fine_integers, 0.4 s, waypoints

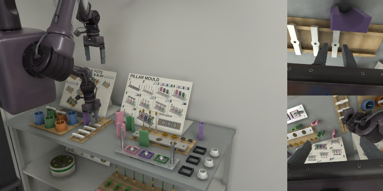R 472 86 421, 0 0 -100, 0 100 0, 110. L 475 154 46, 2 -12 -99, 98 20 0, 31. Base. Camera -325 -970 729, 69 63 -37, 67 -75 -3
47167,8553,42090,11,-31397,45,11000,47459,15410,4574,19285,23568,-1184,3113,0,0,0

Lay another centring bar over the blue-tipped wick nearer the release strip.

47160,8531,42094,10,-31403,54,11000,47496,15439,3288,19259,23564,-1165,3113,10,-9,0
